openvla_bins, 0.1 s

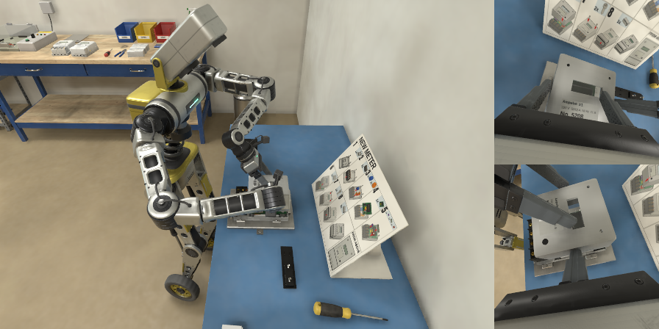R 76 139 1001, 3 22 97, 100 3 -3, 0. L 80 58 1073, 61 70 36, -3 48 -88, 92. Base. Camera 1737, 0 -77 -64

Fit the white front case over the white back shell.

128 133 132 128 128 128 0 128 132 131 128 128 128 209 128 128 128
